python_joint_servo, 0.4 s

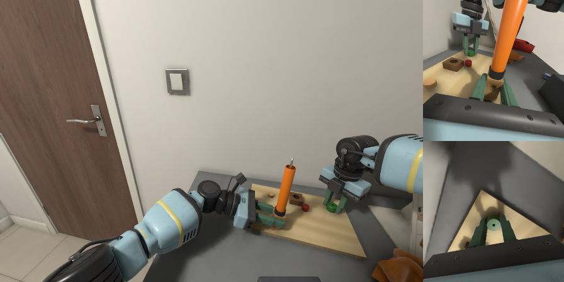R joints 128 41 -111 60 -77 79 -102, 640 -390 28, 0 0 -100, -88 -47 0, 28. L joints 94 -4 -66 43 133 -58 92, 574 -189 51, -19 -96 -19, -98 19 0, 28. Torso joints 355. Base. Camera 223 0 467, 90 0 -45, 0 -100 0
right.servo_j([2.233, 0.717, -1.939, 1.050, -1.340, 1.371, -1.772])
right.gripper.move(0.028)
left.servo_j([1.640, -0.073, -1.156, 0.751, 2.317, -1.020, 1.614])
left.gripper.move(0.028)
torso.move(0.355)
base.move(0.000, 0.000, 0.000)

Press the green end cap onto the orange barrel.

right.servo_j([2.285, 0.721, -1.922, 1.067, -1.337, 1.433, -1.776])
right.gripper.move(0.000)
left.servo_j([1.640, -0.072, -1.161, 0.748, 2.313, -1.022, 1.615])
left.gripper.move(0.000)
